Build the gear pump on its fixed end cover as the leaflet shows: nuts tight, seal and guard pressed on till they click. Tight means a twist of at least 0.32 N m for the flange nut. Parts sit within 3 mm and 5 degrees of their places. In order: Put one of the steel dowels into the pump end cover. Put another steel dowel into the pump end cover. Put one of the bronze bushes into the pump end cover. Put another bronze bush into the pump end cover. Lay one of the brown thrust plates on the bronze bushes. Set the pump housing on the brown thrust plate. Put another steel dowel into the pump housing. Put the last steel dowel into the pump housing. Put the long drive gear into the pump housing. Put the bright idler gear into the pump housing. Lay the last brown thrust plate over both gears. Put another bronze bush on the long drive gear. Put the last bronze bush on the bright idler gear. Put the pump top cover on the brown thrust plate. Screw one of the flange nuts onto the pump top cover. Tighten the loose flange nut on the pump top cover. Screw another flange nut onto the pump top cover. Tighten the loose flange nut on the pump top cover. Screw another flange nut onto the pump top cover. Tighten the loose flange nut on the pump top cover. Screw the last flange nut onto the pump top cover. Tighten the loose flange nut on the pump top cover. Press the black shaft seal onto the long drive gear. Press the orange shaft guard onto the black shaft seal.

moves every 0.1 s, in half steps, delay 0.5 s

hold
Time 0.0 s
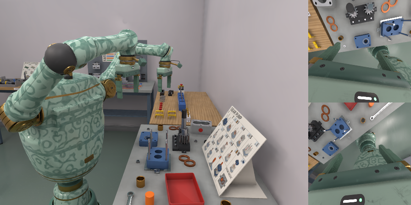C516 R473560470500600500453500412110e429517414 L515575558500600501453500412110e455522599

L500498500
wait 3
L498498499
hold
R498498499
hold
hold
R497496501 L497494501
R497484501e497486503 L497484501e490474493
R497470501e493470506 L497472501e488452488
R496460500e491460507 L496460500e490444489
R496452500e488456508 L497450501e492446492
R497450501e489454510 L499448502e493450495
R500452500e490456509 L500452500e496454498
R500458500e492458508 L500456500e498456499
R500456500e492458508 L500456500e497456501
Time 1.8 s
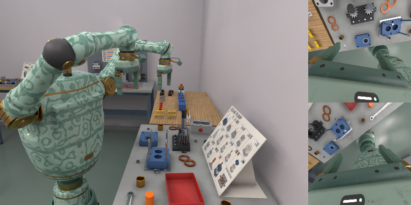C516 R472554471500600500452500412110e427512416 L514569558500600501453500412110e453513596

R500456500e493458506 L500458500e498456499
R500460500e494458504 L500460500e498456499
R500460500e494458504 L500458500e498456499
R501456498e494458504 L500456500e497456501
R499456497e494458504 L498456499e498456499
